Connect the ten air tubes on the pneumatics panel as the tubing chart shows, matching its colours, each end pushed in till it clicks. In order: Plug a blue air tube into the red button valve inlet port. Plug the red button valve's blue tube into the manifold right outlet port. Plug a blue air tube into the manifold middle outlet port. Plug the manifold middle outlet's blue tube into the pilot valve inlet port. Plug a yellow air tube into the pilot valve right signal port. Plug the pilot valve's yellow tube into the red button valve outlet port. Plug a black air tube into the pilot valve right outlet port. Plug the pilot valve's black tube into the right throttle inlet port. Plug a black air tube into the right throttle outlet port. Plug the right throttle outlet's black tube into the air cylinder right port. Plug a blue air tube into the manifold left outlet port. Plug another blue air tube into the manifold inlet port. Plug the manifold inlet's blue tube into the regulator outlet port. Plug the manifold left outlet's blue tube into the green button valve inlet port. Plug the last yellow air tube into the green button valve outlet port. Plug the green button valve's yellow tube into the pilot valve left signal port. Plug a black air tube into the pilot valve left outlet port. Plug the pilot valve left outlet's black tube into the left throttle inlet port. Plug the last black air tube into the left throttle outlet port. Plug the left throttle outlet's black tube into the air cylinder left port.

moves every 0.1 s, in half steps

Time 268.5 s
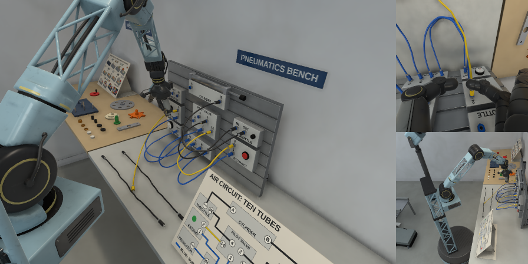C529 R465631536512597522454486588015t500480658i530623659m500518660r470625657e450494430

R465506381493566505500
R463510383493566505500
R463512383494566503500
R462512381496568504500e446464470
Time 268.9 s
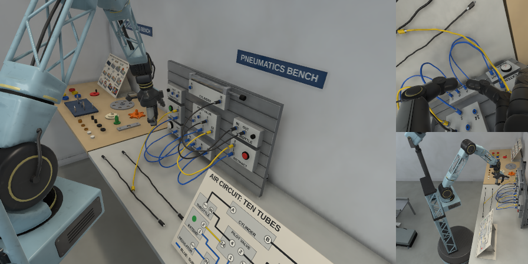C529 R457633511517598512502488599015t500480658i530622659m500518660r470625657e435483422

R459516382495568506500
R459516382495566506500
R456518382497566506500
R455520380497566506500
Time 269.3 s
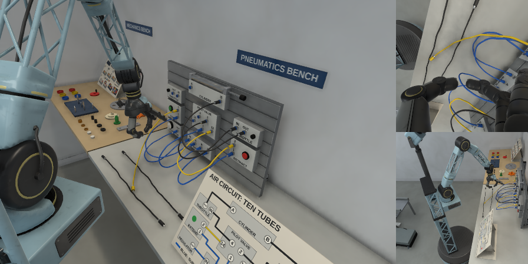C529 R448636485516599503551490585015t500480658i530622659m500518660r470625657e425476415

R455524383499566507500
R458530389500566506500
R466540404500566506500
R479556425502566507500
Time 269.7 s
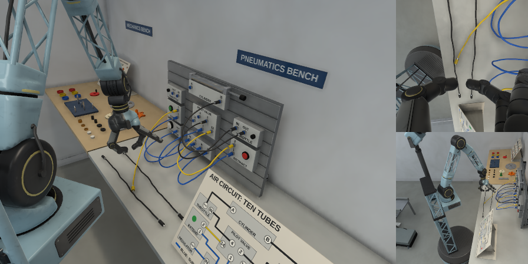C529 R439643461511599497586492550015t500480658i530622659m500518660r470625657e417472411

R496578453506564508500
R513598480507564507500
R520592499507552507500
R517564508506534505500
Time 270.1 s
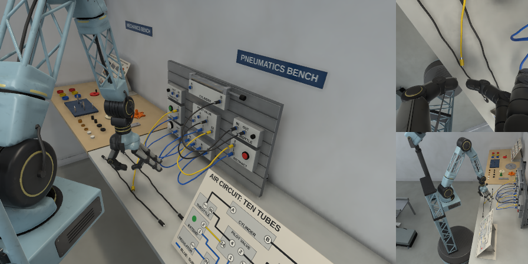C529 R440660455505600497599495509015t500480658i530622659m500518660r470625657e423483425

R510534507504518501500
R504514504503506500500
hold
hold
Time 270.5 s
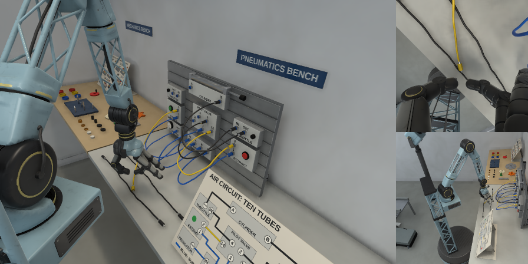C529 R442667456504600499600496497015t500480658i530622659m500518660r470625657e426486429

R500500500
R499500501500500500500
R500500500
hold
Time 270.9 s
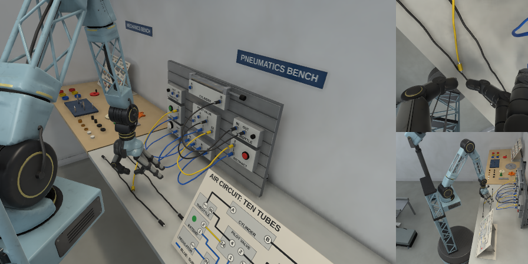C529 R442667456504600500600496497015t500480658i530622659m500518660r470625657e426486429

hold
R497518506500490500500
R496536513500478500500
R494550522500464500500
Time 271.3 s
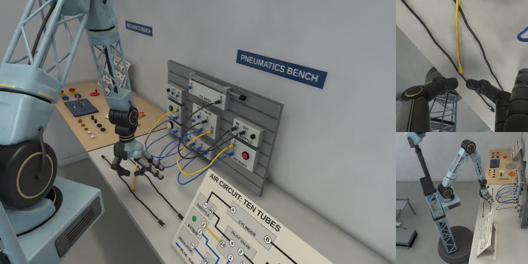C529 R442671458504600500600496505015t500480658i530622659m500518660r470625657e427490432

R491554527501454501500
R492554530501454501500
R493554526500458500500
R494546519501470499500
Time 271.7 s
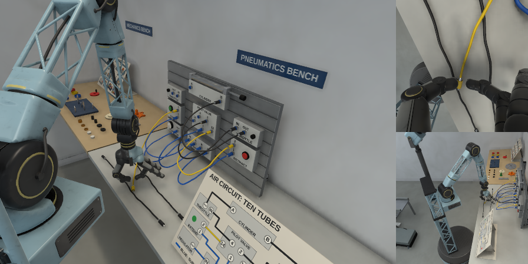C529 R440681463503600501594497535015t500480658i530622659m500518660r470625657e430500442

R498538509503484500500
R500524503
R501514499
R500506500500500500500
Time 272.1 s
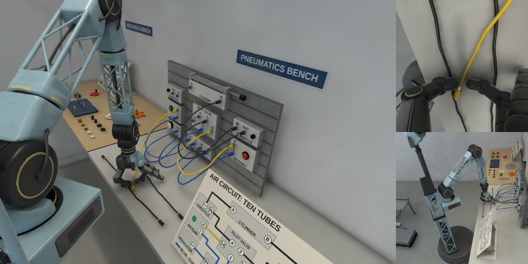C529 R439688465503600502589497545015t500480657i530622659m500518660r470625657e431505446

hold
Rt500499501
hold
hold
R503502500
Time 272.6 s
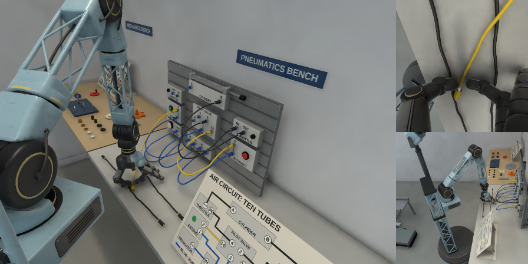C529 R439688465503600501589497545015t500480657i530622659m500518660r470625657e431506446

R504498501t500501501i500502498m500498500
Rt500504501m500495500
Rt500505500m500495500
Rt500505500m500495500
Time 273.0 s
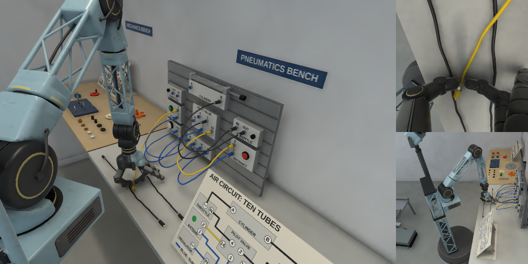C529 R440688465503600502589497545011t500481658i530622660m500515660r470625657e431505446

Rt500504500m500495500
Rt500503500m500495500
Rt500504500m500495500
Rt500504500m500495500
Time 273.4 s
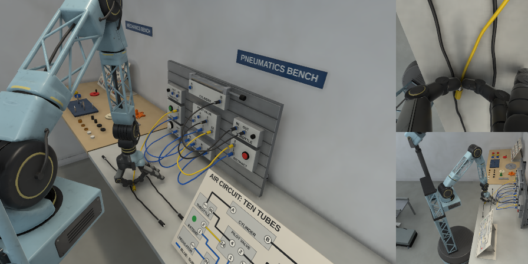C529 R440688465503600502589497545001t500486658i530621660m500509660r470625657e431505446

Rt500504500m500495500
R500492500t500500499m500499499
R500484500t500507496i500501499m500488493r500497503
R500472500t500513491i500498502m500479485r500494505
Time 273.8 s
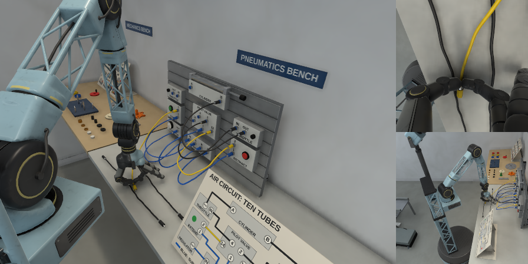C529 R440686465503600502589496545000t500487658i530621660m500508661r470624657e431504445

R501468499t500518488i500494505m500473479r500493506
R500478500i500492506m500473480r500492506
R500492500i500492506r500492506
Ri500494504r500492506
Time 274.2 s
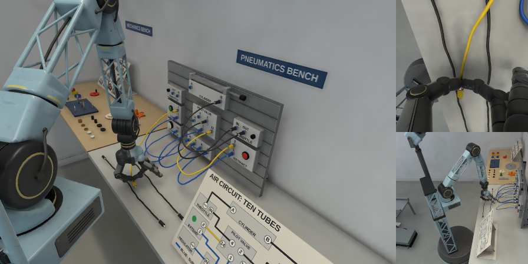C529 R440682465503600502589496545000t500487659i530613667m500507661r470615665e431500441

Ri500494504r500492505
Ri500494504m500472479r500492505
Rt500518487i500494504r500492505
Rr500492505
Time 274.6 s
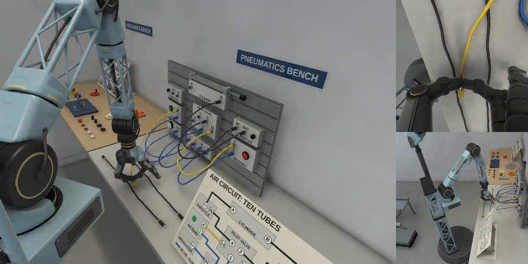C529 R440682465503600502589496545000t500487659i530607671m500507661r470606671e431500441

Ri500498501r500494503
Rr500497501
Rt500519487r500498501
Ri500498501r500497501
hold
Ri500497501
Rr500498501
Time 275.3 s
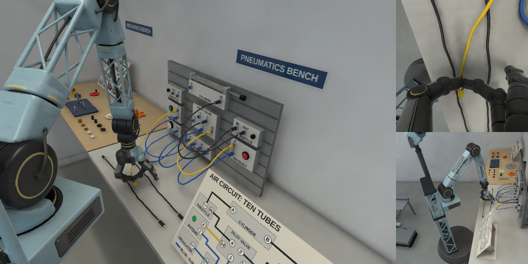C529 R440682465503600502589496545000t500487659i530601674m500507662r470596676e431500441

Ri500497501
Ri500496502
Ri500496502
Ri500496502
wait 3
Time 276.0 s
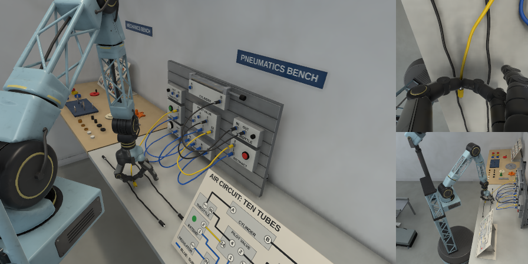C529 R440682465503600502589496545000t500487659i530595676m500507662r470595677e431500441

hold
R496474499
R487446494499498499500
R459426479498494496500e455438445
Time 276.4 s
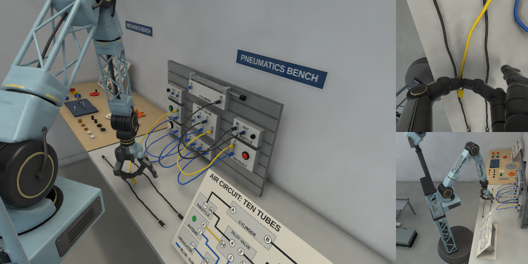C529 R439676465503600502589496545000t500487659i530595677m500507662r470595677e428495437

R436420469495486493500e435432438
R450410490494468489500e443430429
R484400521494448489500e474436422
R522402547495438490500e515448427
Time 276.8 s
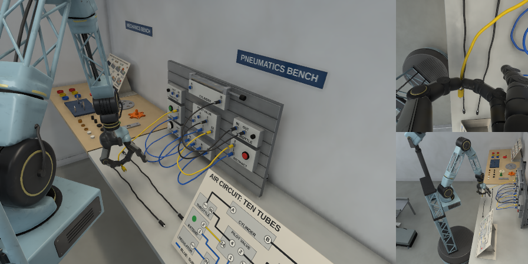C529 R430656463510599501576492565000t500487659i530595677m500507662r470594677e418480422

R547410564497434492500e545462441
R564428575498434493500e559480462
R573444580500434494500e564494477
R577462578500436494500e568506491
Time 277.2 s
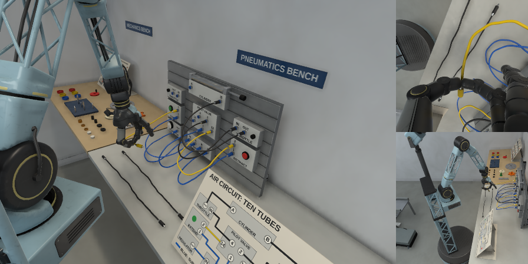C529 R440641476514599505541490591000t500488659i530595677m500507662r470594677e429474412

R581476577501436496500e574516499
R583490575503438497500
R584498574503440497500
R584502574503440497500
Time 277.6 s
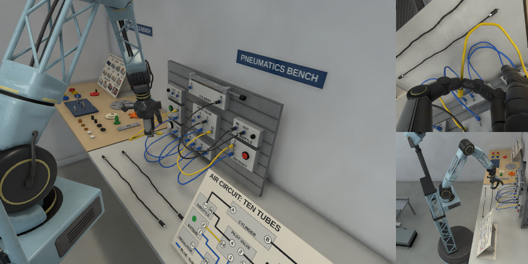C529 R460637495513598513488489599000t500488659i530595677m500507662r470594677e447479413

R586504575504440498500
R589506578506442500500
R593512582506442500500
R583516573506452500500
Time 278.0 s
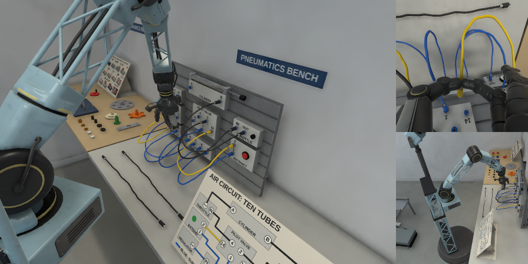C529 R479638512506598519446488583000t500488659i530595677m500507662r470594677e470492415

R558516550504472498500
R530512527504490498500
R509506511
R503504503
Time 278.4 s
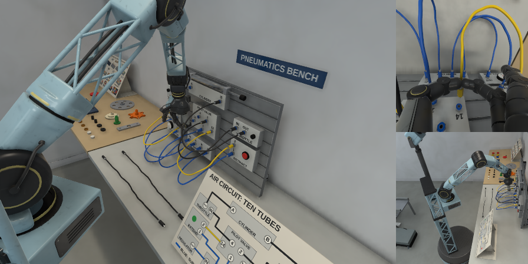C529 R488640519504598521435486575000t500488659i530595677m500507662r470594677e479499416

hold
hold
hold
hold
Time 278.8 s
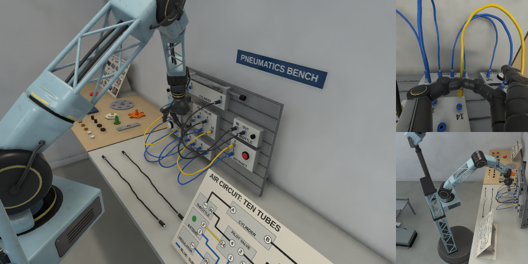C529 R488641519504598522436486575000t500488659i530595677m500507662r470594677e478499416

hold
hold
hold
R501498501
R506494503
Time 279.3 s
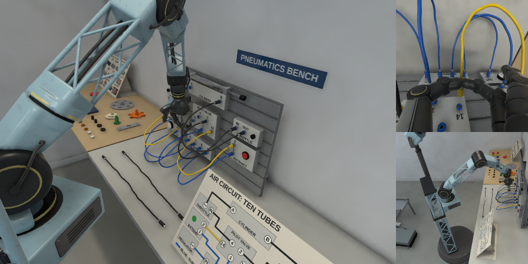C529 R488640520504597522436486575000t500488659i530595677m500507662r470594677e478499416

R507492504
R507492504
R507494504
R507494504
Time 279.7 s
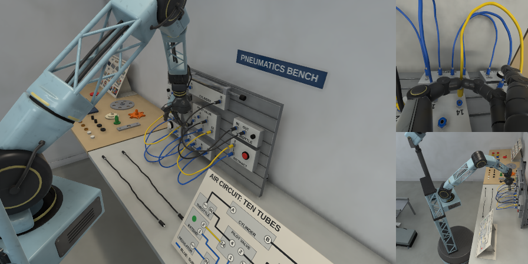C529 R489639520504597522436486575000t500488659i530595677m500507662r470594677e479499416

R507492504
R507492504
R507494504
R507500507
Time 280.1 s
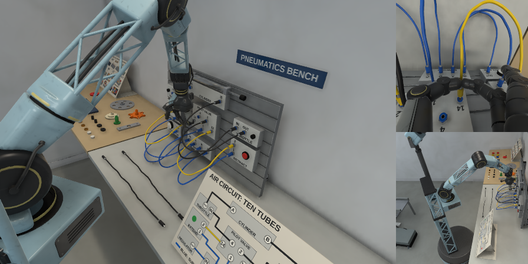C529 R491637521504598522436486575000t500488659i530595677m500507662r470594677e480500415

R506504508
R506506508
R506506505
R507504507
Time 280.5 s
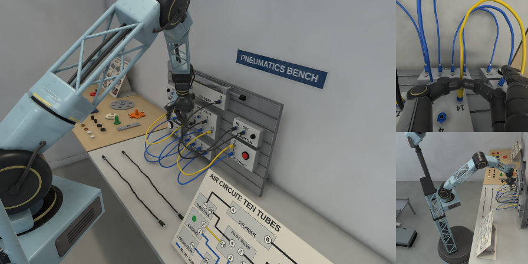C529 R493639523504598522436486575000t500488659i530595677m500507662r470594677e481502417

R509502508
R509500508
R499500499
R498498496
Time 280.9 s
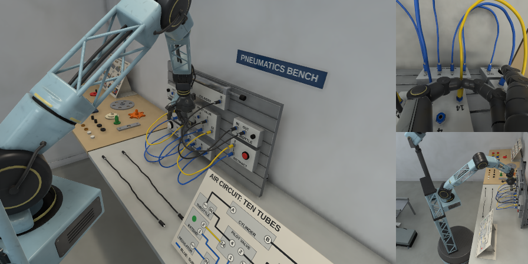C529 R493639524504598522436486575000t500488659i530595677m500507662r470594677e481502417

hold
hold
hold
hold
R503498503
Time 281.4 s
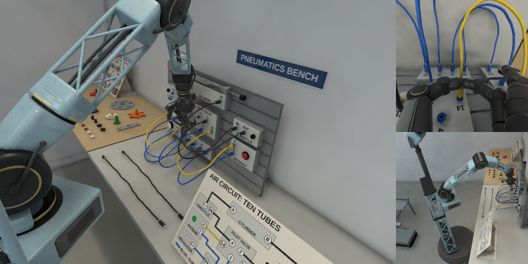C529 R493639523504597522436486575000t500488659i530595677m500507662r470594677e481502417

R504496504
R510496507
R513498509
R515498511
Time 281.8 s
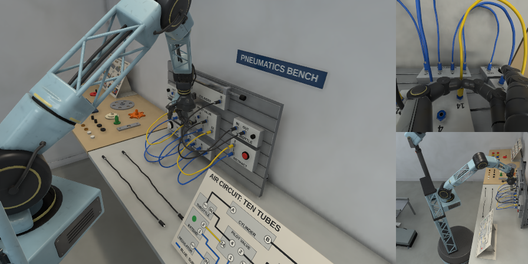C529 R494638524504598522436486575000t500488659i530595677m500507662r470594677e481503417

R515496511
R515494511
R515496511
R510500509
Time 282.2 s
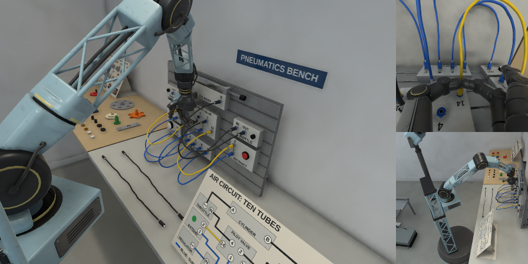C529 R495638525504598521436486575000t500488659i530595677m500507662r470594677e482503417

R512502511
R513504509
hold
hold
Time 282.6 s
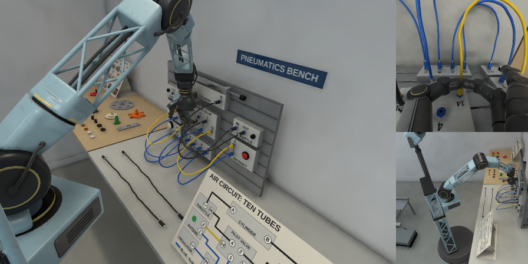C529 R495638525504598521436486575000t500488659i530595677m500507662r470594677e482504418

R506502503t500517488i500501499m500473480r500502499
R499502499t500509492i500511494m500485487r500512494
Rt500498497i500517491m500502496r500524486
R501502501t500493498i500522487m500510498r500522486
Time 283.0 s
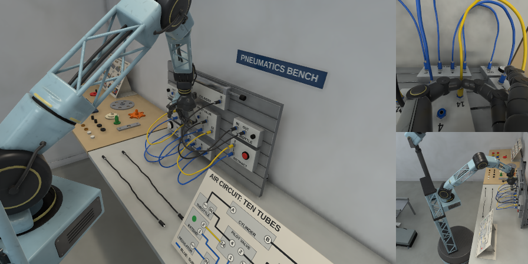C529 R495638525505597522436486575000t500487658i530605672m500508660r470607670e481503417

Rt500492500i500517488m500511500r500518486
Ri500511491r500506495
R500500500t500497501i500508493m500503501r500505496
Rr500505496
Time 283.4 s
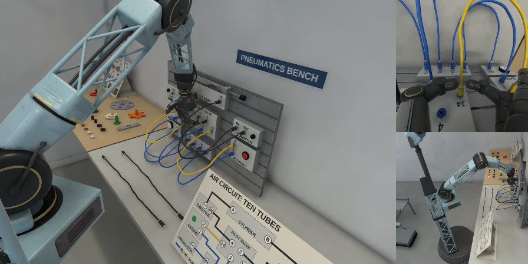C529 R495638525504597522436486575015t500480658i530622659m500518660r470621660e481503417

hold
hold
Rr500502498
R497496497500498500500
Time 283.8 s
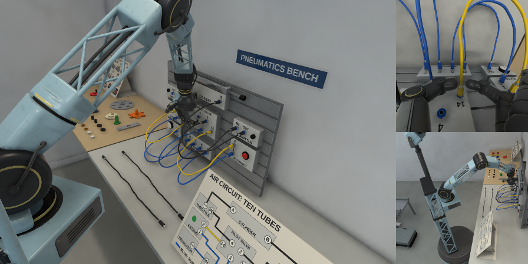C529 R495638525504597522436486575015t500480658i530625657m500518660r470623659e481503417

R487480491
R472462480499494501500
R438460470497482500500r500503497
R406474466496470502500
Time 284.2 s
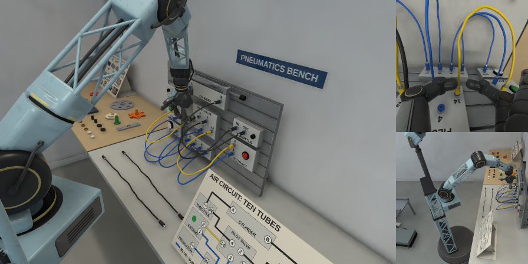C529 R488632521503598521431486571015t500479658i530625657m500518660r470623659e479497413

R388494466493464502500
R385510469493462502500
R384522473493460502500
R383530477493456502500e494512522
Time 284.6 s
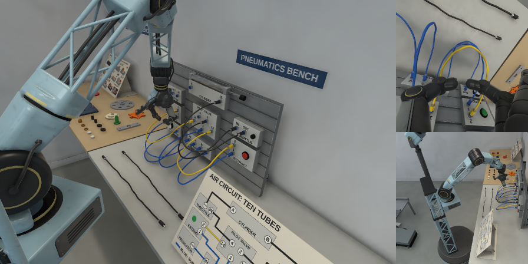C529 R463633514497598517414489549015t500480658i530625657m500518660r470622659e474493413

R385536484492452500500e496522531
R386542488493448499500e494530543
R388548495493444499500
R391554498493442499500
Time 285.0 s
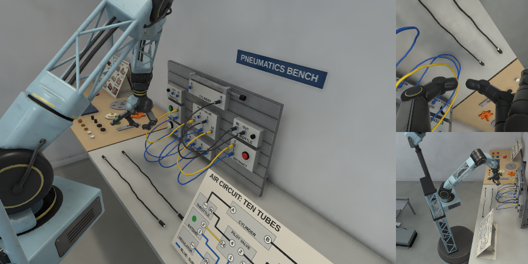C529 R441641511493599511402492518015t500480658i530625657m500518660r470622659e472499422

R393556502494442497500
R393556502494442497500
R391556501496442496500
R391556501496444496500
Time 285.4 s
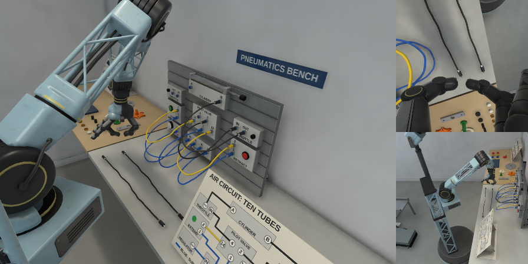C529 R415655512493600502405494468015t500480658i530625657m500518660r470622659e466511437

R391556501497444494500e452558567
R395552499498446496500
R424538501500460497500
R455522499500476497500
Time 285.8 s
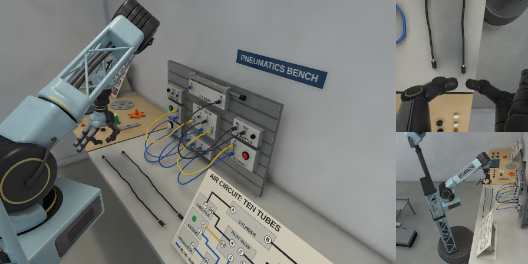C529 R393666512497600497424496435015t500480658i530625657m500518660r470622659e456522449

R479510500501490499500
R492504500500496500500
hold
hold
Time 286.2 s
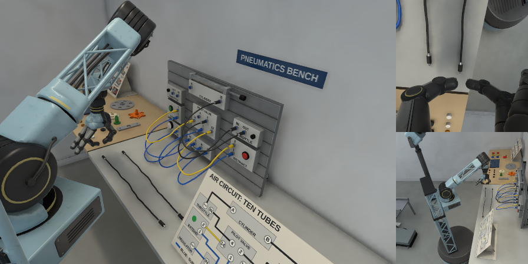C529 R390667512498600497428496431015t500480658i530625657m500518660r470622659e454524451

hold
R504516496
R508534491
R513548485501500501500
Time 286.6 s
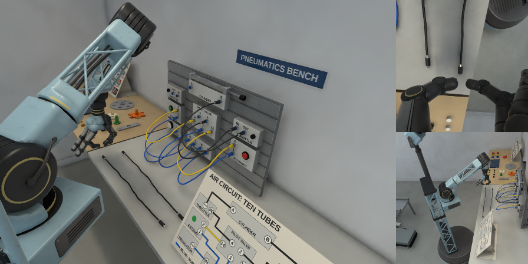C529 R391671511498600497427496431015t500480658i530625657m500518660r470622659e454525452

R516554482
R520554481e509526508
R518552484e509526508
R511546488e505524510
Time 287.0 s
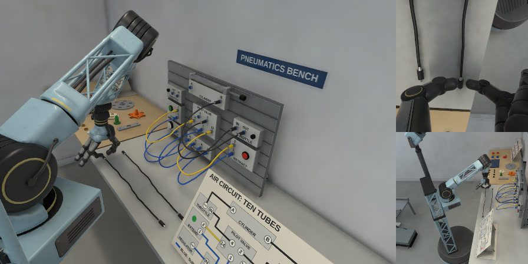C529 R395683507497600497427496431015t500480658i530625657m500518660r470622659e455531454

R505536494
R503526497
R501516499
hold
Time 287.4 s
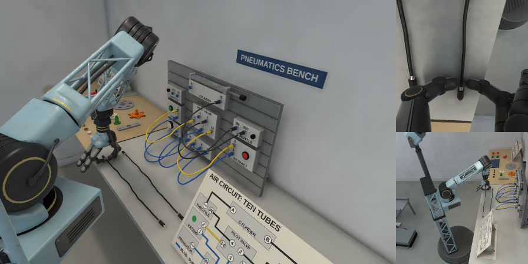C529 R396689507497600498427496431015t500480658i530625657m500518660r470622659e455534456

hold
hold
R501498499
Rt500502500m500498500r500502498
R501498499t500505500m500495500
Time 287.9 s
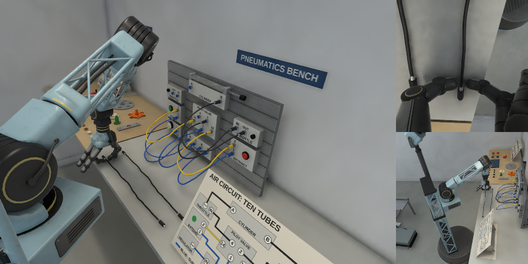C529 R396689506497600498427496431014t500480658i530625657m500517660r470622659e455534456

Rm500495500
Rt500504500m500495500r500503497
Rt500504500m500495500
Rt500504500m500495500
